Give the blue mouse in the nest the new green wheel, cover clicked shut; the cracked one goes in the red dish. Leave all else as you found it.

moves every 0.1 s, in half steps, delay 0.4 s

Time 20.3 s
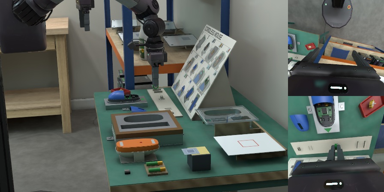C516 R503619689500600500485500599007e448512652 L431574762499600500471500596110e387480823

R479524493
R492516499
hold
hold
hold
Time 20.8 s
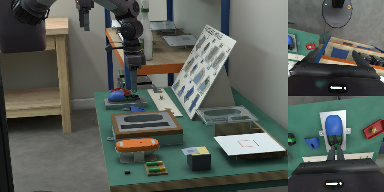C516 R484621681500600500485500599007e436515637 L431574761499600500471500596110e387480823

hold
hold
R500498500
hold
hold
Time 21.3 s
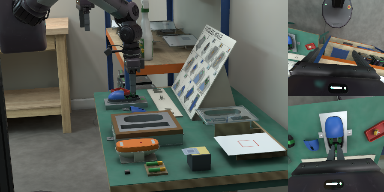C516 R483623681500600500485500599007e436515636 L431574762499600500471500596110e387480823

R496498501
hold
hold
R498502500
R498506500
R498506500
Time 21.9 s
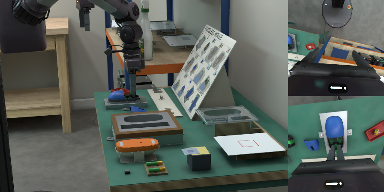C516 R483623680500600500485500599007e436515636 L431574762499600500471500596110e387480823

R498506502
R496508502
R496508501
R496504501
hold
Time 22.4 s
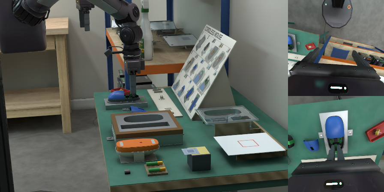C516 R483624680500600499485501599007e436516637 L431574762499600500471500596110e387480823

hold
R496500501
R496498501500500500513
hold
hold
hold
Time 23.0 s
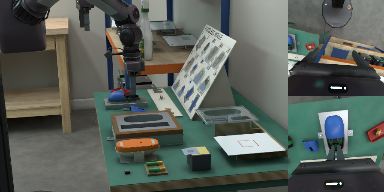C516 R483625680500600500485500599007e437516637 L431574762499600500471500596110e387480823

hold
R498498500
hold
hold
hold
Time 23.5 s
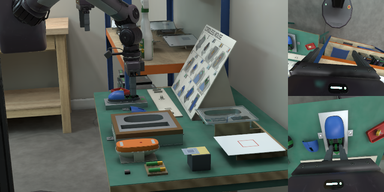C516 R483625680500600500485500599020e437516637 L431574762499600500471500596110e387480823

R498482496500500500540
R498468488500500500540
R502472466500500500540
R505484441500500500540
R508494420500500500533
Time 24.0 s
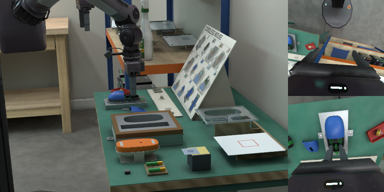C516 R483625680500600500485500599020e437516637 L431574762499600500471500596110e387480823

R509502414
R507514427
R505524447
R502532469
R498532486
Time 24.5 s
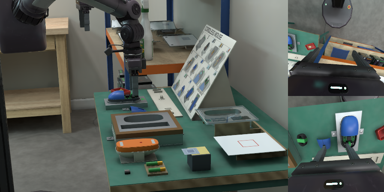C516 R485620665500600500485500599070e429518630 L431574762499600500471500596110e387480823

R498518496
hold
hold
hold
R498516500
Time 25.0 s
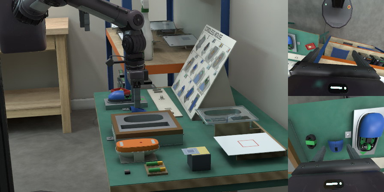C516 R486628655500600500485500599070e427523627 L431574762499600500471500596110e387480823

R500530500
R500528500
R498518502
hold
hold
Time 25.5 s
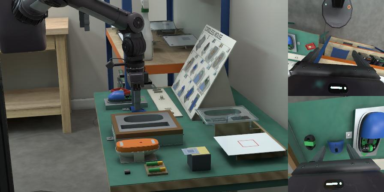C516 R486631655500600500485500599070e427524627 L431574762499600500471500596110e387480823

R498496500500500500481
R498498500
hold
hold
hold
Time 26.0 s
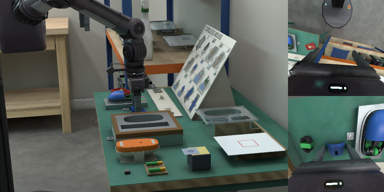C516 R487634655500600500485500599070e430525628 L431574762499600500471500596110e387480823

hold
hold
R496498501500500500493
R496498501500500500504
hold
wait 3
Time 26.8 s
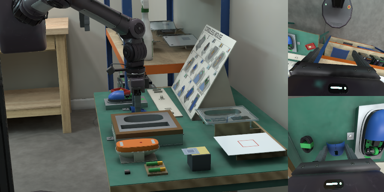C516 R487634655500600500485500599057e430525628 L431574762499600500471500596110e387480823

hold
R498472502
R496446502
R495436511
R490440519
R488454534500500500500
R486470546
R482486565
R478496579
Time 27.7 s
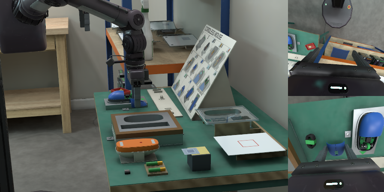C516 R486624656500600500485500599057e426522626 L431574761499600500471500596110e387480823

R476504578
R480510565
R485518540
R488524518
R495516505
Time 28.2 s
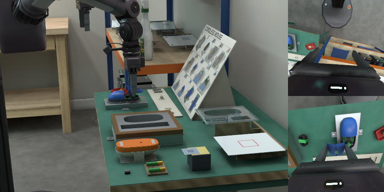C516 R483618670500600499485500599057e429518630 L431574762499600500471500596110e387480823

hold
R498498500
hold
hold
R496504501
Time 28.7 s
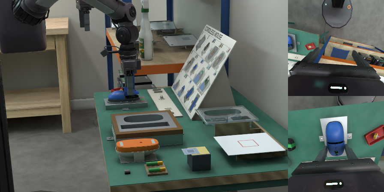C516 R480623680500600500485500599057e434517634 L431574761499600500471500596110e387480823

R496508501
R496510501
R498510500
R498510500
R496510502
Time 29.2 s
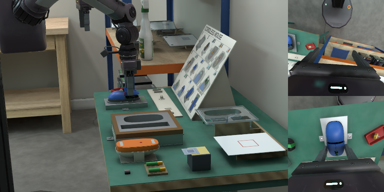C516 R480624680500600500485500599057e434517634 L431574762499600500471500596110e387480823

R496512501
R498516500
hold
hold
hold
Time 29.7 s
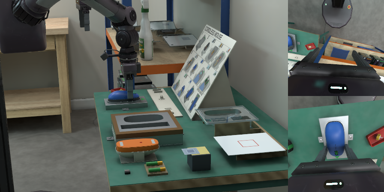C516 R480626680500600500485500599057e435518635 L431574762499600500471500596110e387480823

R496508501
R496500501500500498513
hold
hold
hold
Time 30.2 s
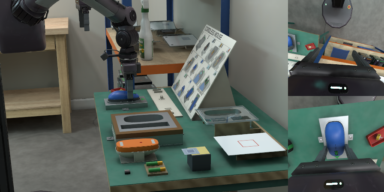C516 R480626680500600500485500599057e436518635 L431574762500600500471500596110e388480823

hold
R498498500
R498492500500500500540
R498476502
R496458502
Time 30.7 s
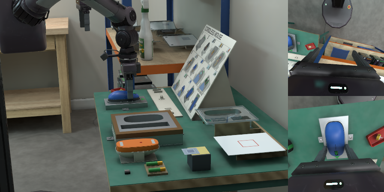C516 R480627680500600500485500599067e435518635 L431574762499600500471500596110e387480823

R492440499
R486426498
R475422497
R467428498e464480486
R467442496e465470494
